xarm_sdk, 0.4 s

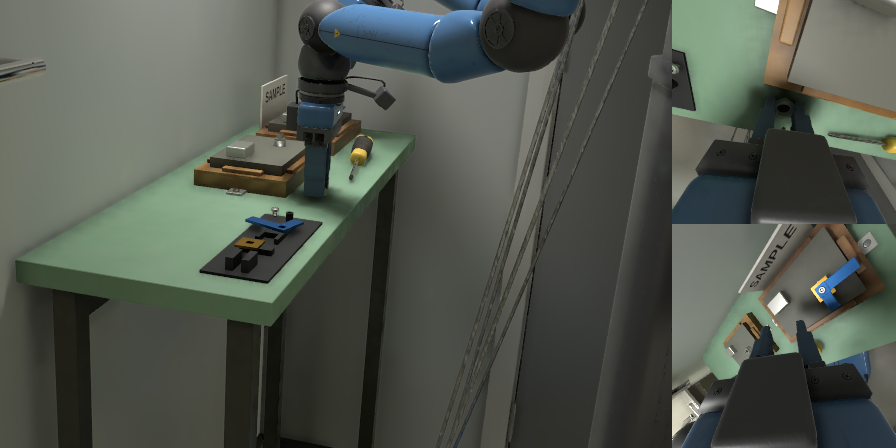R 391 -369 134, 45 16 -88, -59 -68 -43, 35. L 377 -50 16, 0 0 -100, -8 -100 0, 26. Base. Camera 275 1188 376, 5 -95 -32, -99 -8 6
right.set_servo_cartesian([390.8, -369.2, 134.5, -154.0, -12.5, -47.1])
right.set_gripper_position(316)
left.set_servo_cartesian([377.5, -50.2, 16.4, 179.9, -0.2, -4.6])
left.set_gripper_position(236)
base.move(0.0, 0.0, 0.0)

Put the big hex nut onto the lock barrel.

right.set_servo_cartesian([390.8, -369.0, 134.8, -154.0, -12.5, -47.1])
left.set_servo_cartesian([384.5, -61.9, 69.3, 180.0, -0.1, 7.6])
left.set_gripper_position(145)
base.move(0.0, 0.1, 0.0)
